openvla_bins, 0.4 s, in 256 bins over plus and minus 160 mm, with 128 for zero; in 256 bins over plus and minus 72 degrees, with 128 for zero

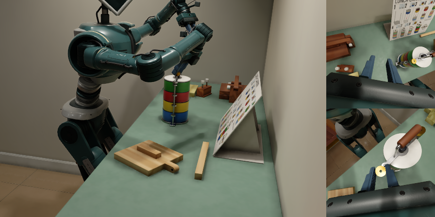R 60 -157 1503, -45 65 61, 66 -21 72, 25. L 161 -364 1789, 41 91 -11, -66 22 -71, 30. Base. Camera 590, 4 -95 -32

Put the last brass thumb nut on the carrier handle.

123 130 142 128 126 127 0 128 128 128 128 128 128 69 128 128 128
